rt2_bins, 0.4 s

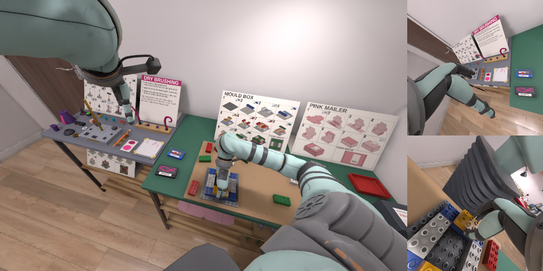R 291 -266 57, 0 0 -100, -71 70 0, 27, tips 13 19 104, 18 58 105, 3 59 105. L 475 -43 398, 0 0 -100, -100 0 0, 81, tips 13 10 103, 18 -89 104, 3 -90 105. Base. Camera 123 -47 595, 61 -41 -67, -52 -85 5

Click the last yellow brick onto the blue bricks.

0 128 128 125 128 128 128 221 130 145 120 127 118 124 128 123 126 128 128 128 128 128 128 0 128 128 128 128 128 128 128 128 128 128 128 128
